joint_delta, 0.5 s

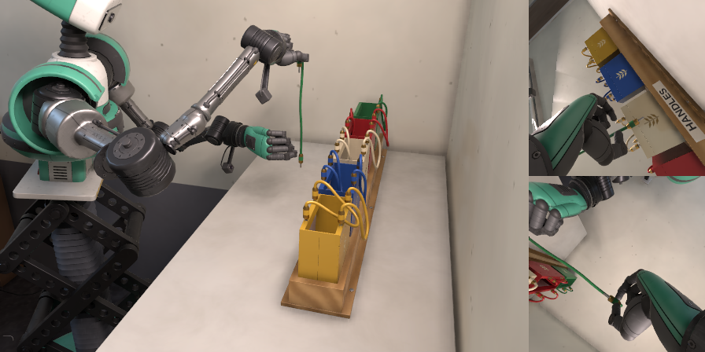R joints 83 54 -48 100 117 -50 -117, 582 -104 397, 87 45 -18, -48 86 -15, 0, tips 18 36 106, 19 56 108, 6 45 63, -10 43 56, -22 42 51. L joints 35 11 -49 106 -10 -33 -51, 576 -97 165, 100 2 -6, -2 100 -3, 10, tips 17 -29 106, 17 -65 108, 7 -43 74, -10 -40 66, -22 -39 59. Torso joints 248. Base. Camera 344 -1263 641, 11 90 -42, 99 -13 -1

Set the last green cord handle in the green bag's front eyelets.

R500500500501500500500501t502512495i503486491m500499501r500499500l500500500 L503492509431484570508501i500501500m500500500r500499500l500500500 B500500500
